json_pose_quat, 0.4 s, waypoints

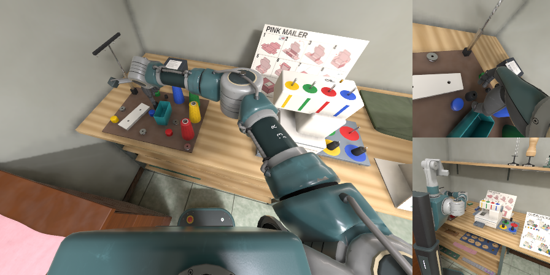R 623 255 76, 0 0 -100, 94 34 0, 46, tips 15 16 124, 24 77 125, 6 78 125, -10 40 66, -21 39 60. Base. Head 0 59. Camera 122 0 541, 51 0 -86, 0 -100 0
{"arm": {"position": [0.623, 0.255, 0.076], "rotation": [0.000, 0.577, 0.817, 0.001], "gripper": 0.046, "thumb": [0.015, 0.016, 0.124], "index": [0.024, 0.077, 0.125], "middle": [0.006, 0.078, 0.125], "ring": [-0.010, 0.040, 0.066], "little": [-0.021, 0.039, 0.060]}, "base": [0.000, 0.000, 0.000], "head": [-0.001, 1.027]}

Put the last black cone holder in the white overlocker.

{"arm": {"position": [0.624, 0.254, 0.055], "gripper": 0.038, "thumb": [0.015, 0.021, 0.124], "index": [0.024, 0.072, 0.125], "middle": [0.006, 0.074, 0.125], "little": [-0.021, 0.039, 0.059]}}
